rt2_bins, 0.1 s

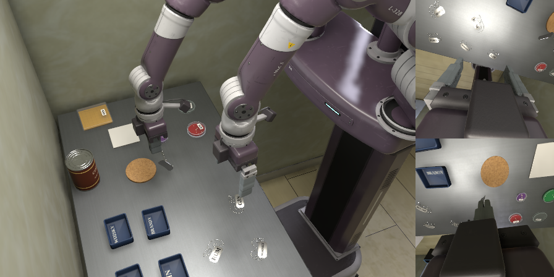R 506 -168 949, 0 1 -100, -3 -100 -1, 2. L 408 72 1054, 0 0 -100, 0 -100 0, 94. Camera 712 522 1764, -31 -59 -74, -89 46 1

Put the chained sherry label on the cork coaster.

0 133 120 127 128 128 128 240 128 128 128 128 128 128 0
